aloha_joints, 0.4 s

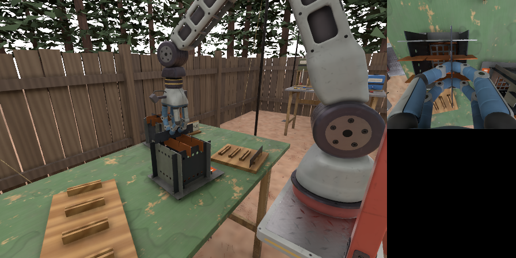R joints -13 17 115 0 46 20, 751 102 191, 3 0 -100, 99 -12 3, 0, tips 19 -5 146, 18 6 146, -18 6 146, -18 -5 145. Torso joints 391. Camera 274 558 414, 62 -72 -32, -76 -65 -2
[-0.220, 0.291, 2.016, -0.007, 0.808, 0.350, 0.00, 0.019, -0.005, 0.146, 0.018, 0.006, 0.146, -0.018, 0.006, 0.146, -0.018, -0.005, 0.145, 0.391]

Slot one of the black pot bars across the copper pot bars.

[-0.220, 0.321, 2.037, -0.008, 0.757, 0.350, 0.00, 0.019, 0.019, 0.130, 0.018, -0.029, 0.120, -0.018, -0.029, 0.121, -0.018, 0.028, 0.122, 0.391]
